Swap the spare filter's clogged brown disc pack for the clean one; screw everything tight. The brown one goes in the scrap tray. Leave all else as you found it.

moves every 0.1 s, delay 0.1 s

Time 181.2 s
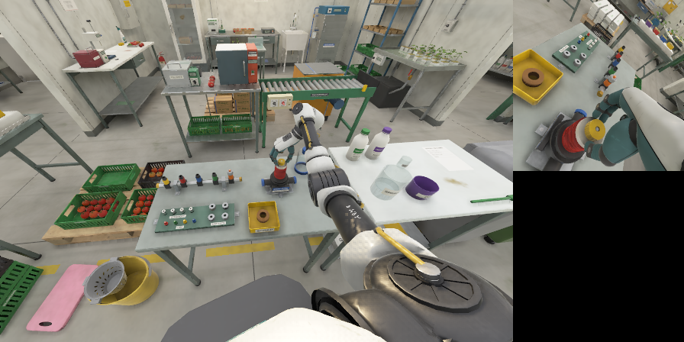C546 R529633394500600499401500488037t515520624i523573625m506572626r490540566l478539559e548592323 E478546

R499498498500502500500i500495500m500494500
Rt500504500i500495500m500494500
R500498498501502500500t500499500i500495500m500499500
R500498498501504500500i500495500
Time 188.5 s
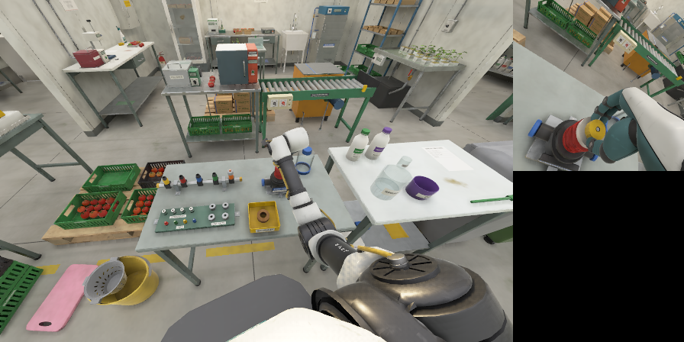C546 R529634395498600500510500600023t515527624i523565625m506566626r490540558l479540553e543619299 E478546

R500499498499559499500r500501499
R500498498499559499500
R500499497499559499500r499501499l500501499
R500499497499558499500
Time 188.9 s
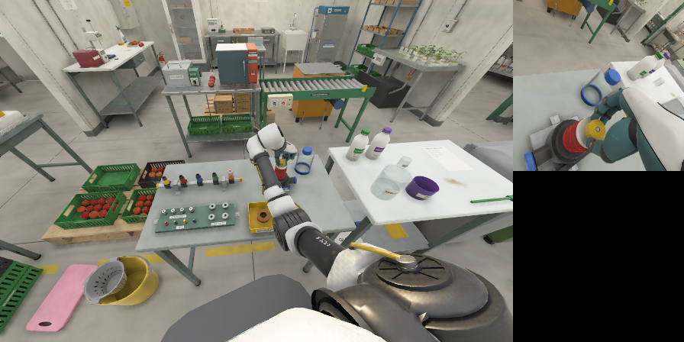C546 R529634394499600501580500560024t515527624i523565625m506566626r490541557l479541552e525614303 E478546

R500498497499553499500
R500498497499545500500r500502499
R499498497500541500500
R499498497500529500500
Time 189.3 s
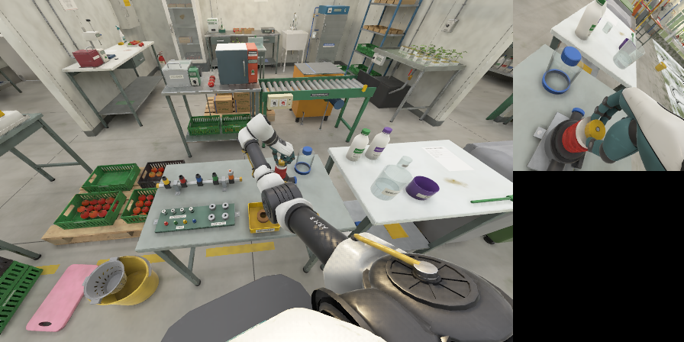C546 R529634394500600501600500494023t515527624i523565625m506566626r490542556l478542551e517599315 E478546

R499498497499514500500
hold
hold
R499498497500499501500t500524492i499488496m500486494
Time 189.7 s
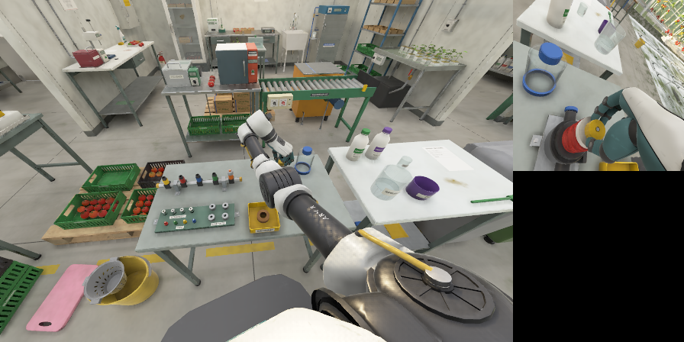C546 R529634394501600500597499475023t516527624i523565625m506566626r490543556l478542551e515589320 E478546

R499498497500497501500t500511497i499495499m500493498
R499498497500489501500t500499500i500501500m500501500
R499498497500480500500t500498500i499503500m499503500
R499498498500468500500t499496500i500504500m500505500
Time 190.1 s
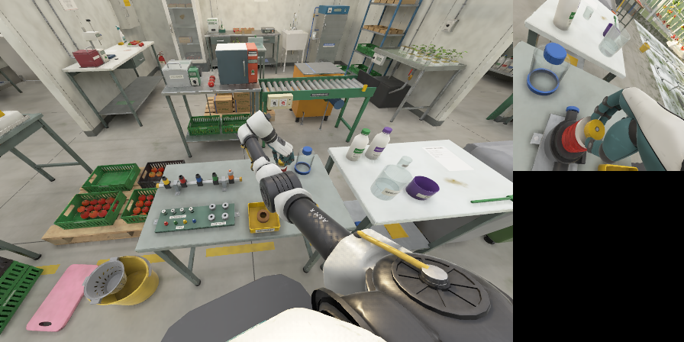C546 R529634394500600501599500484027t517525624i524567626m506567626r490543556l478542551e515592319 E478546

R500499498500458500500t499494500i500506500m500507500r500498502l500499501
R500499499500451500500t499496500i500505500m500505500r500498506l500498505
R500499499500446500500i500502500r500500505l500499504
R500498499500442500500r500499503l501498504
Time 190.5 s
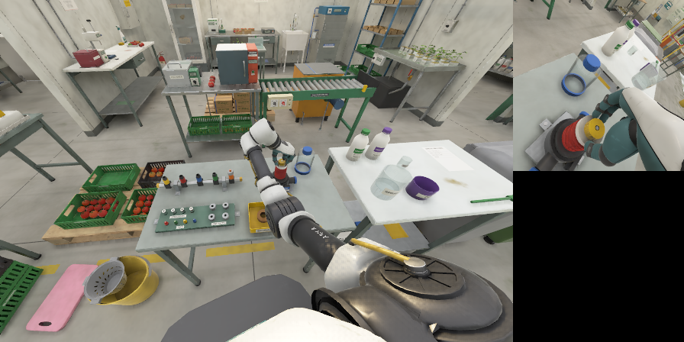C546 R529634394500600500591500543038t515520624i523573626m506573626r490541560l478540554e520607309 E478546

R501498498500441500500m500499500r500500502l501499504
R500498499500441500500t500501500r500500503l501499504
R499498499500441500500r500501503
R499498499500441500500r500500502
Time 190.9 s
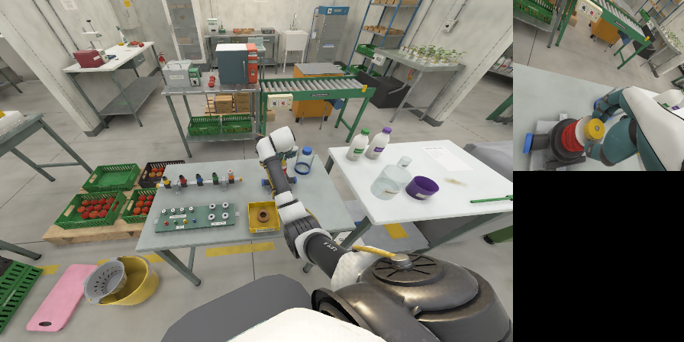C546 R529634395500600500530500595037t515520624i523573626m506573626r490541563l479539558e532618300 E478546

R499498499500442501500r500500502
R499498499500442501500r500499501
R499498498500442501500r500499501
R500498498500442501500
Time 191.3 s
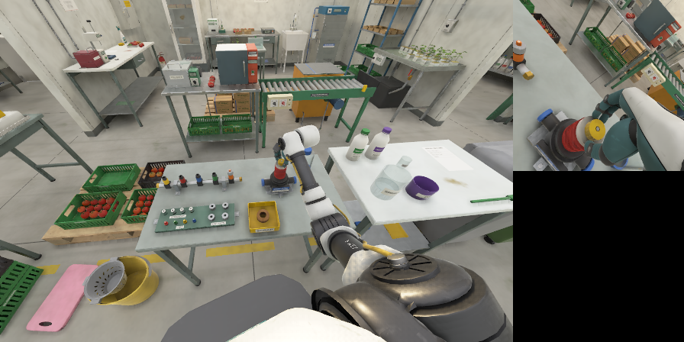C546 R528634394501600500451500587036t515521624i523573625m506572626r490541565l479539559e552617301 E478546

R500498499499444501500m501501500
R500498499499447501500
R499498499499453501500
R499498499500458501500m500501500
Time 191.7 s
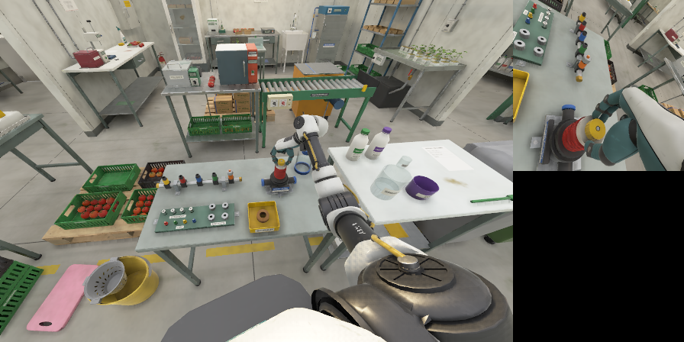C546 R529634394500600500404500528036t515521624i523573625m507573625r490540566l479539559e556605312 E478546

R499497498500465500500
R499497498500479500500
R499497498500492500500
hold
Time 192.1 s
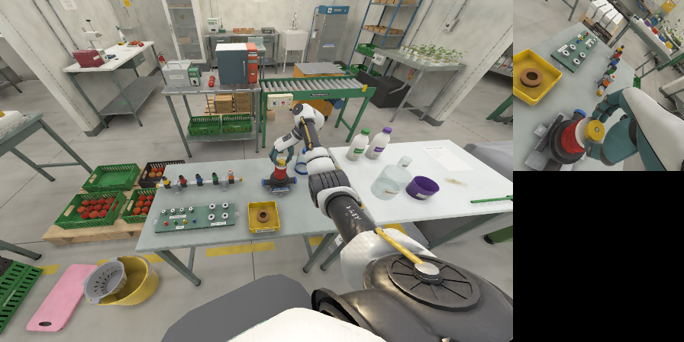C546 R529634394500600499401499488037t515521624i523573626m506573625r490540566l479539559e549593322 E478546

hold
R500498498
hold
Rt500505500i500495500m500495500
R499498498500501500500
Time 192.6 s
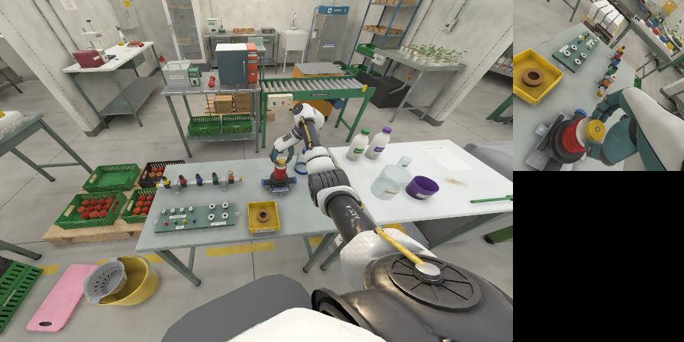C546 R529634394500600499401500488037t515521624i523573625m506573625r490540566l479539559e548592322 E478546

R499498498500502500500t500505500i500495500m500495500
Rt500499500i500495500m500495500
R499498498500502500500t500499500i500495500m500495500
R499498498500502500500i500497500m500499500
